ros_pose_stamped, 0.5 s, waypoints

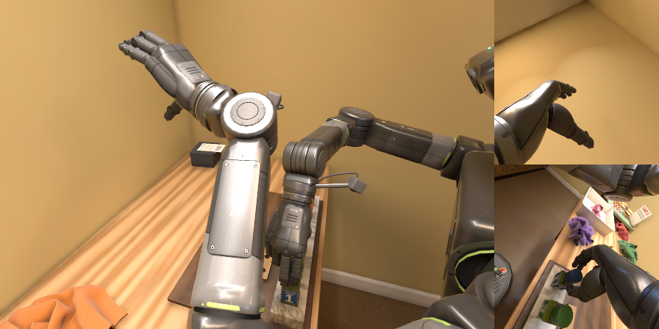R 340 214 142, 0 -1 -100, -27 96 -1, 37, tips 15 21 124, 23 73 125, 7 73 126, -9 40 63, -21 39 56. L 603 274 488, 94 0 -34, -34 0 -94, 96, tips 15 12 123, 21 -106 124, 4 -106 125, -13 -107 122, -28 -104 102. Camera 199 527 574, 55 -68 -49, -78 -62 -2
right_pose: {position: {x: 0.3396, y: 0.2145, z: 0.1419}, orientation: {x: 0.136, y: -0.991, z: 0.003, w: 0.002}}
right_gripper: {position: 0.0370}
right_thumb: {thumb_x: 0.0147, thumb_y: 0.0210, thumb_z: 0.1243}
right_index: {index_x: 0.0232, index_y: 0.0728, index_z: 0.1252}
right_middle: {middle_x: 0.0069, middle_y: 0.0732, middle_z: 0.1257}
right_ring: {ring_x: -0.0094, ring_y: 0.0404, ring_z: 0.0630}
right_little: {little_x: -0.0213, little_y: 0.0395, little_z: 0.0562}
left_pose: {position: {x: 0.6030, y: 0.2745, z: 0.4883}, orientation: {x: -0.579, y: 0.579, z: -0.406, w: 0.407}}
left_gripper: {position: 0.0960}
left_thumb: {thumb_x: 0.0151, thumb_y: 0.0120, thumb_z: 0.1231}
left_index: {index_x: 0.0211, index_y: -0.1057, index_z: 0.1242}
left_middle: {middle_x: 0.0040, middle_y: -0.1062, middle_z: 0.1253}
left_ring: {ring_x: -0.0125, ring_y: -0.1069, ring_z: 0.1216}
left_little: {little_x: -0.0281, little_y: -0.1044, little_z: 0.1022}

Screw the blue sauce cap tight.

right_pose: {position: {x: 0.3394, y: 0.2151, z: 0.1414}, orientation: {x: 0.478, y: -0.878, z: 0.001, w: 0.001}}
right_gripper: {position: 0.0266}
right_thumb: {thumb_x: 0.0147, thumb_y: 0.0259, thumb_z: 0.1243}
right_index: {index_x: 0.0232, index_y: 0.0688, index_z: 0.1252}
right_middle: {middle_x: 0.0062, middle_y: 0.0666, middle_z: 0.1252}
right_ring: {ring_x: -0.0104, ring_y: 0.0404, ring_z: 0.0658}
right_little: {little_x: -0.0214, little_y: 0.0395, little_z: 0.0589}
left_pose: {position: {x: 0.6035, y: 0.2751, z: 0.4875}, orientation: {x: -0.579, y: 0.579, z: -0.406, w: 0.406}}
